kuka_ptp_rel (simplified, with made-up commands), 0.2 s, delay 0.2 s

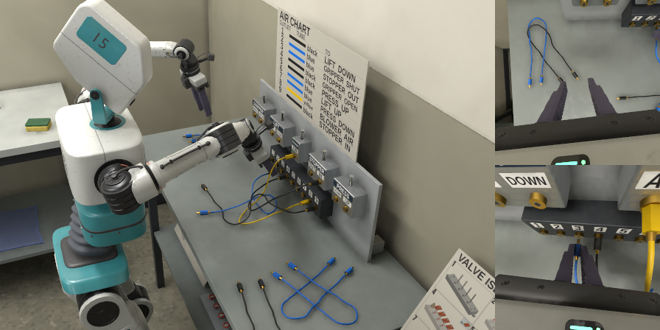R joints 105 -6 -124 66 -91 45 82, 638 80 927, 52 16 -84, 0 -98 -19, 14. L joints 138 63 -124 106 -79 84 46, 479 351 1079, 27 4 -96, 14 -99 0, 45. Torso joints 362. Base. Camera -124 -1472 2010, 34 78 -52, 92 -39 1

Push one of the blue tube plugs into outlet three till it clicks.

R: PTP_REL {A1 -0.51, A2 -0.19, A3 0.21, A4 -1.20, A5 0.37, A6 0.09, A7 -1.07}
R: GRIP(0.5)
